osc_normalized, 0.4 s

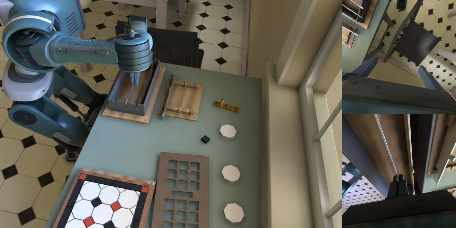R 327 -146 868, -11 -34 -93, 95 -32 0, 3. L 514 195 1064, 0 0 -100, 0 100 0, 110. Base. Camera 318 -991 1658, 12 64 -76, 99 -13 4

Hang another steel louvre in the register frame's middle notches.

[0.000, -0.016, -0.111, 0.021, -0.008, -0.002, 1.00, 0.000, 0.000, 0.000, 0.000, 0.000, 0.000, -1.00, 0.000, 0.000, 0.000]
